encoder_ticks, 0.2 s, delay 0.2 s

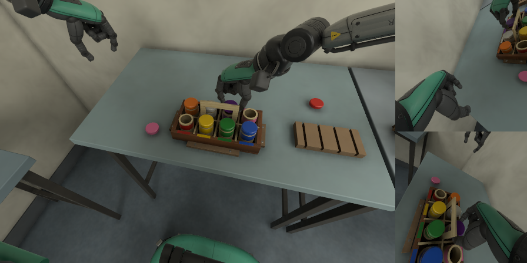R joints 133 22 -132 103 -58 22 173, 502 31 83, 0 0 -100, 43 90 0, 21, tips 15 22 125, 15 70 125, 7 45 63, -10 43 56, -22 41 51. L joints 80 85 -56 106 93 -66 -18, 519 380 188, 10 15 -98, -81 58 1, 30, tips 15 -16 125, 15 -78 126, 7 -44 74, -10 -41 66, -21 -39 60. Torso joints 192. Base. Camera 159 20 428, 55 18 -81, 24 -97 -5
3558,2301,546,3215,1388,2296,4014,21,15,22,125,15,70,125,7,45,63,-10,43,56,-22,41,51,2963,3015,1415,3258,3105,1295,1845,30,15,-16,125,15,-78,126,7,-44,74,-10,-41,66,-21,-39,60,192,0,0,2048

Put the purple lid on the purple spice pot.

3546,2294,536,3210,1382,2281,4013,6,17,36,122,17,57,122,7,45,63,-10,43,56,-22,41,51,2963,3015,1415,3258,3105,1295,1845,31,15,-15,125,15,-78,126,7,-44,74,-10,-41,66,-21,-39,60,192,0,0,2048
